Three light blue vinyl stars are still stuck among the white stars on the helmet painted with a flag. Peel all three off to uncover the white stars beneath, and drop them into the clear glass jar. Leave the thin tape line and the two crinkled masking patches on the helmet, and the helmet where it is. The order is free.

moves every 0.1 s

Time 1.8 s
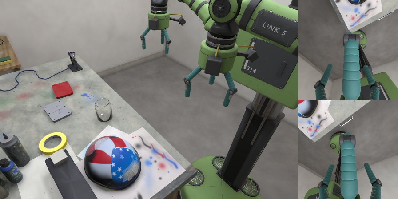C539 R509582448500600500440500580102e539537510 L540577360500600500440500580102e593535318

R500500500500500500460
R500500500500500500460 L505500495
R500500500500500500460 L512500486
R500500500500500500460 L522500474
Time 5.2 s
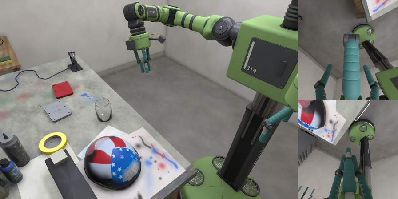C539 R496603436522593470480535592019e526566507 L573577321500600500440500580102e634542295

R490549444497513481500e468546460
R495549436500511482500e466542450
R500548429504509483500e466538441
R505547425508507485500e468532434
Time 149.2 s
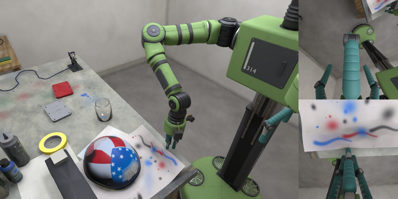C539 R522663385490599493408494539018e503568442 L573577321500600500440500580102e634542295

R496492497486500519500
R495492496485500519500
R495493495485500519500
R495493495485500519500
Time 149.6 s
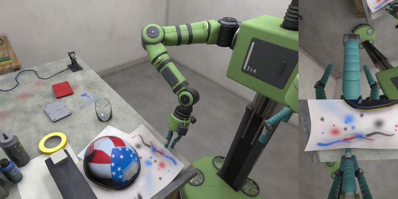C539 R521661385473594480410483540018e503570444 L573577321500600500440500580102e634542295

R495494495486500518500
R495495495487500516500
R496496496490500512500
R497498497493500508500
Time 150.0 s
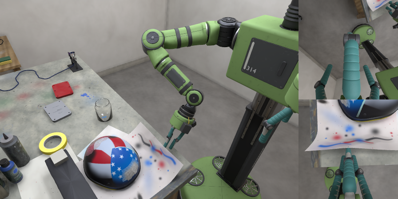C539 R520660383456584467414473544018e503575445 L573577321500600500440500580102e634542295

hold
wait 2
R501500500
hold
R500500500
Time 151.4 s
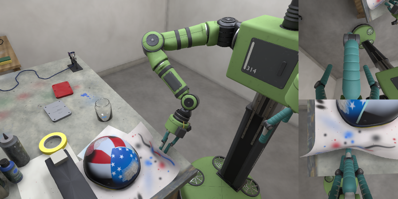C539 R514663380456583466415472544018e503578446 L573577321500600500440500580102e634542295

R485512493502500497500
R487512493503500496500
R491508495
hold
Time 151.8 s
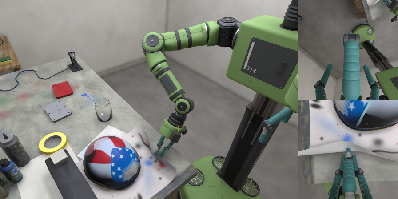C539 R510667378458585468414474543018e504578445 L573577321500600500440500580102e634542295

hold
hold
hold
L498510502501500502460
L495522504503500505460
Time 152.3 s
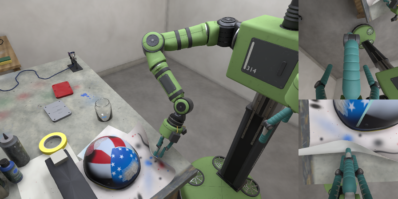C539 R509667378459585468414474543018e504578445 L573578321500600500440500580097e634542295

L491538507505500508460
L487550510507500511460
L484559514508500513460
L482563517508500514464
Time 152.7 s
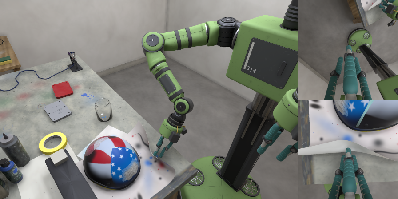C539 R509667378459585468414474543018e504578445 L570591324490599506440489579022e637550292

L480565521509500515500e512533494
L478565523509500515500
L476564525509500515500
L475563526509500515500
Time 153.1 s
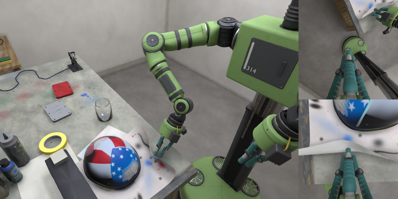C539 R509667378459585468414474543018e504578445 L563611330476596515443474578010e639560291

L473561528509500515500
L471560530509500516500
L469558531509500516500
R500501500 L467557532509500516500
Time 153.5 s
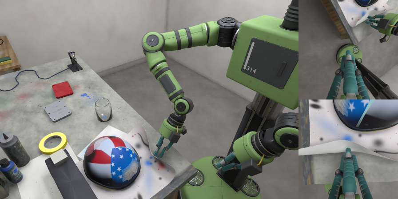C539 R509667378459585468414474543018e504578445 L554629339461589523448458575010e637572291

L465555532509500516500e480541508
L462554532509500515500
L460552532509500515500
L458550531509500515500
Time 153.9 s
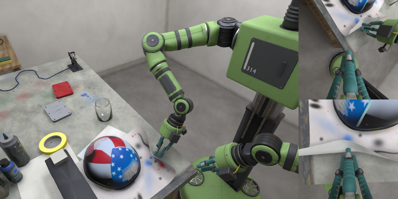C539 R509667378459585468414474543018e504578445 L543645348448580531456444570010e630584293

L460545527508500514500
L464538523507500513500
L470529516506500510500
L477521511504500508500
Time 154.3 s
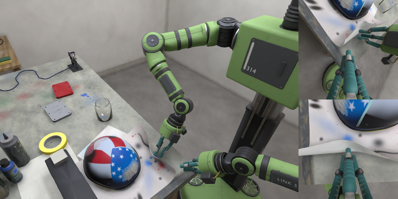C539 R509667378459585468414474543018e504578445 L532658356439569538464433565010e624597299

L485512506
hold
hold
L499501500
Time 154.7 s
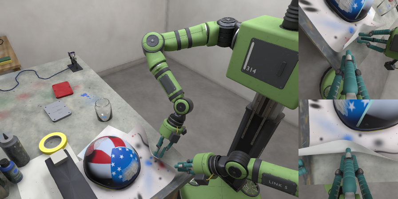C539 R509667378459585468414474543018e504578445 L529661358436566539467430564010e622600301

hold
hold
L495501500
L491502499
L487500497
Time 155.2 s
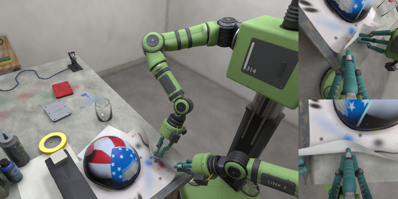C539 R509667378459585468414474543018e504578445 L528661357436566539467430564010e621600302

L485498495
L484493492
L485490490
L485486489e487481497
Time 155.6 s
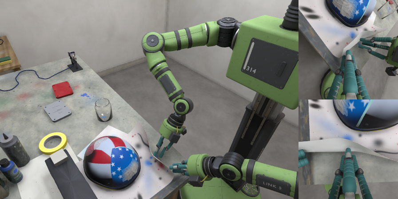C539 R509667378459585468414474543018e504578445 L523660355435566539467430564010e617598302

L486484490
L486483490
R500500500 L488485491
L490488492
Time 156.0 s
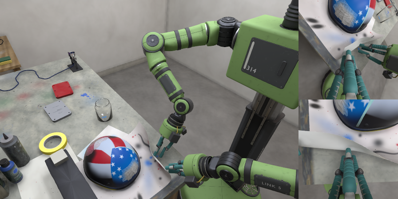C539 R509667378459585468414474543018e504578445 L519656353436566539467430564010e614592301

L493491494
hold
L498497499
hold
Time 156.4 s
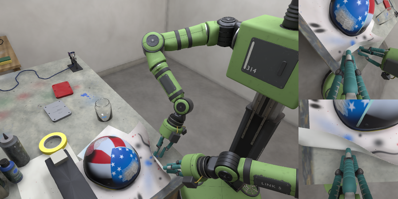C539 R509667378459585468414474543018e504578445 L517653351436566539467430564010e613590301

hold
hold
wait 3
R502500502501500498500 L499498499
R504500504503499496500 L498495498
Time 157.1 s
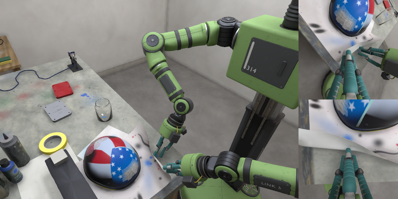C539 R509667378459586469413474543018e504578445 L517653351436566539467430564010e613590301

R505501505507498493500 L497492497
R506502506510498489500 L496490497
R504503504513497486500e499489495 L496491497
R503503503514497483500e499491497 L497492498
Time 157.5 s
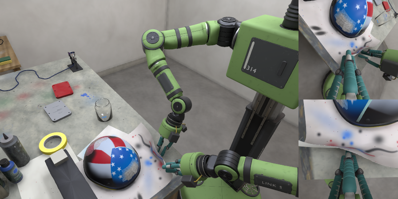C539 R511667379466590474411478540018e503575444 L516651350436566539467430564010e612589300

R502502501515497482500
R500502500515497481500 L498497499
R499502498515497481500
R497502497513497482500 L500499499
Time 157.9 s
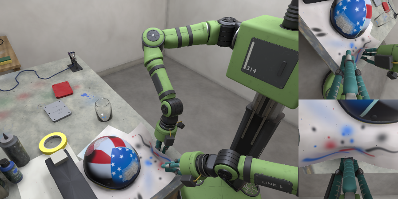C539 R511668380486599490406490534018e503573441 L515649350436566539467430564010e612588300

R495501494510498486500
R493501494507499490500
R493501494
R493501494
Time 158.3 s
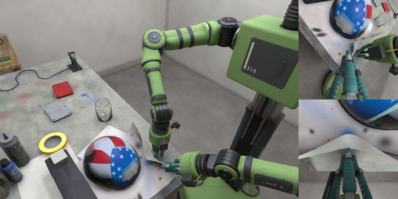C539 R509669378499600499405499532018e504573437 L515649350436566539467430564010e612588300

hold
hold
hold
hold
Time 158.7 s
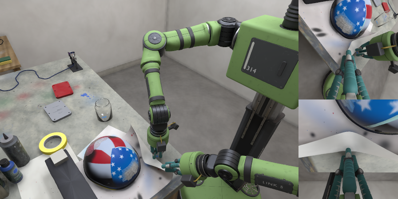C539 R508669377500600500405500532018e504574436 L515649350436566539467430564010e612588300

hold
hold
hold
R498500499499500501497 L505493498
R497500498497500503500 L511485495
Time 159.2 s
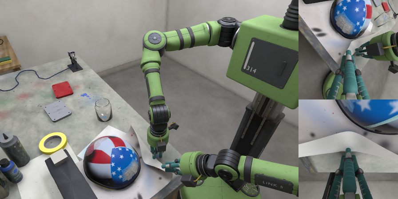C539 R508669377500600500405500532018e504574436 L516649350436566539467430564010e612588300

R494500496496500505500 L521473491e522482486
R494499495495501507500 L531465488e532476482
R493499494494500507500 L541457487
R494499494494500507500 L548454488
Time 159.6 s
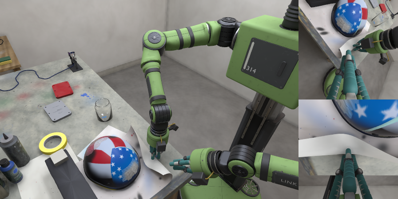C539 R506669376495600496405496532015e504573437 L522641347435566539467430564010e621582295

R495501496496500505500 L549457490
R497502497 L545462493
R498504499499500502500 L537472496
L528480498
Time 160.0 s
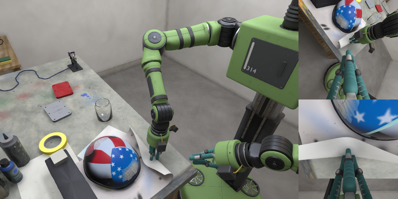C539 R505669375489599492406493533015e504573437 L537627344435566538467430564010e635575291

R500503500 L517488499
R502502501
R503501502
R504501504
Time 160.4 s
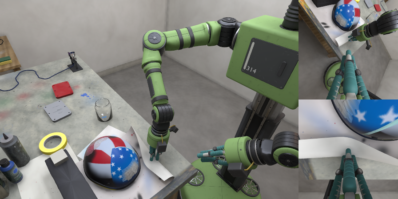C539 R505670375489599491406492532015e504574437 L542624343435566539467430564010e640574291

R505501505
R505500505
R506500506
R506500506
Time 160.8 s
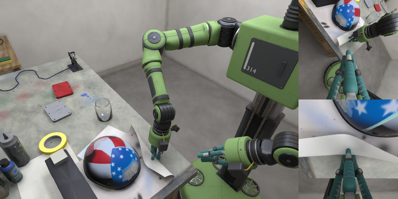C539 R507670376489599491406492532015e504574438 L542624343436566539467430564010e640574291

hold
hold
hold
hold
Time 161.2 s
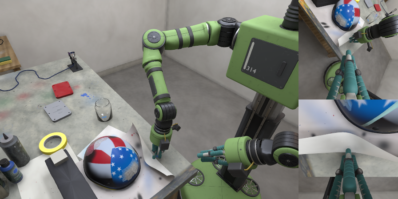C539 R508670378489599491406492532015e504573439 L542624343436566539467430564010e640574291

hold
hold
hold
R501500499
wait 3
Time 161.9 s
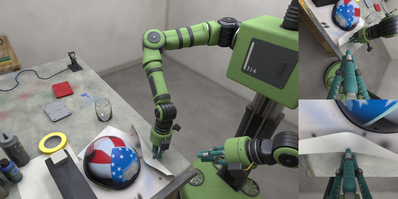C539 R508670377489599491406492532015e504573439 L542624343436566539467430564010e640574291

hold
hold
R500501501502499497500
R499501501503499495500
R499501500505499493500
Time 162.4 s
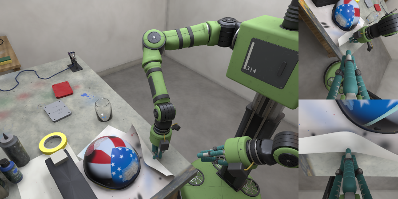C539 R508670377492599493405494532015e504574438 L542624343436566539467430564010e640574291

R499501500505499493500
R500502500
R500502500
R500502500501500498500
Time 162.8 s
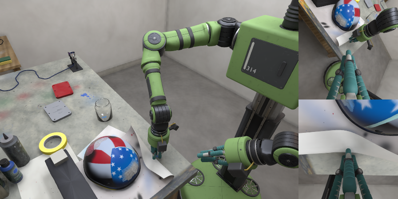C539 R508670377497600497405498531015e504574437 L542624343436566539467430564010e640574291

R500501500501500499500
L500500500
hold
hold
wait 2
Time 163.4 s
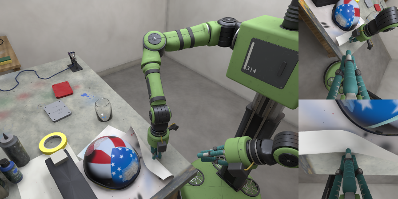C539 R508670377498600498405498531015e504574437 L542624343436566539467430564010e640574291

R500501500500500500496
hold
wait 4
R501501501
R502501501
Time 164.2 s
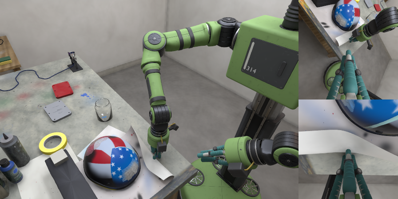C539 R508670377497600497405498531011e504574437 L542624343436566539467430564010e640574291

R503501502
R503501502
R504501503
R505501504
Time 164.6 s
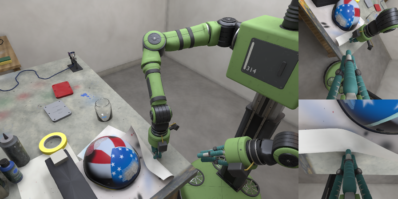C539 R508670378497600497405498531011e504574437 L542624343436566539467430564010e640574291

R506501505
R506501505
hold
hold
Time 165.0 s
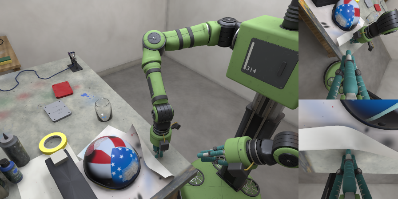C539 R510670379497600497405498531011e504574438 L542624343436566539467430564010e640574291

hold
R501501501
hold
hold
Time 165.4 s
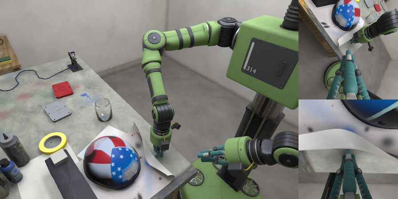C539 R510670379497600497405498531011e504574438 L542624343436566539467430564010e640574291

hold
hold
hold
hold
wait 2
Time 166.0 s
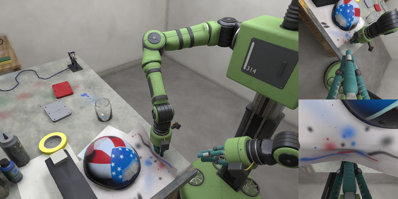C539 R510670379498600497405498531011e504574438 L542624343436566539467430564010e640574291

R500500500 L499509505502500500497
R500498500 L498519510503500501500
R500497500 L495533517505499502500
L492542523506499503500
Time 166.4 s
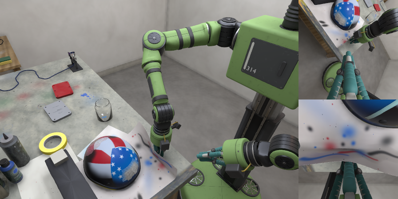C539 R511670379498600498405498531011e504574438 L541628346435565540468429562004e639576291

R499497499 L488549527508499504500
L484553531508499504500
L478554532509499504500
L474553533509498504500e472550523
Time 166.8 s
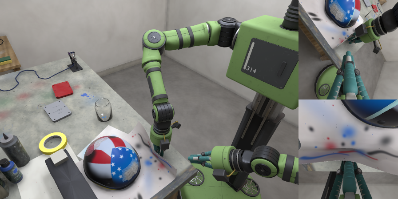C539 R510669379497600498405498531011e504573438 L537644354432559545470423556004e633590295

L468550533509498504500e469547527
L465546533508498504500
L465539530508499504500
L467532526506499503500
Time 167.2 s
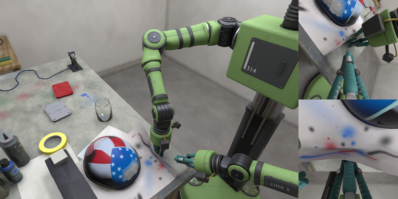C539 R510669379497600497405498531011e504573438 L527658364430551549472417548004e623603303

L472523520505499503500
L478516514504499502500
L482509506
L485504498
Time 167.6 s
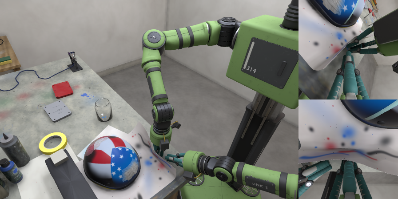C539 R510669379498600497405498531011e504573438 L519664370428547551474414543004e615607309

L486499492
L487495489
L488493488
L489492488
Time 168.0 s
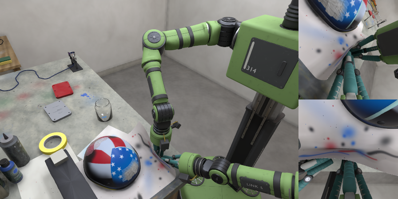C539 R510669379498600498405498531011e504573438 L515664367428547551474413543004e609602308

L492494491
hold
hold
hold
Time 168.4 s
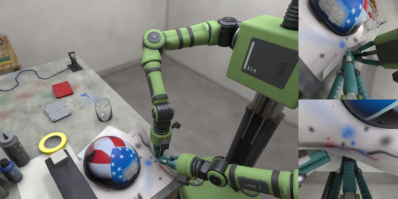C539 R510669379498600497405498531011e504573438 L513662365428547551474413543004e606598308

hold
hold
L496504499503497496500
L493508499507494492500
L490512499510492490500
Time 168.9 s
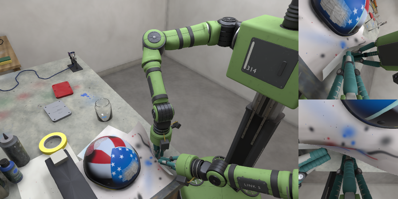C539 R510669379497600498405498531011e504573438 L512663365428548550471413540004e605598308

L489513499510492490500
L490512497507494492500
L490509497
L489506495
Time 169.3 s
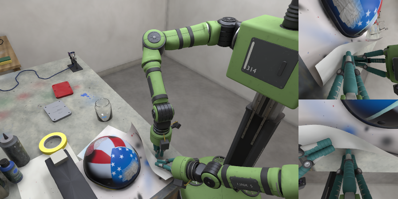C539 R510669379497600498405498531011e504573438 L509667364429550550460413530004e599595311

L488504492
L487502490
L486501488
L485501488
